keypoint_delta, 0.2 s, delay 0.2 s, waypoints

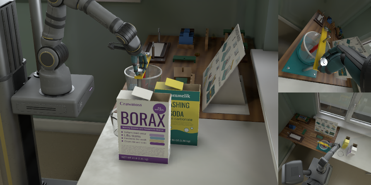R -10 647 1594, 0 100 -1, 52 1 86, 21, tips 11 22 104, 17 56 105, 3 56 105. Base. Camera 821, -1 42 91, 100 1 0

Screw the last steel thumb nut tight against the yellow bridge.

R501499499493500538503500467t504521493i499486496m500494498 B500500500
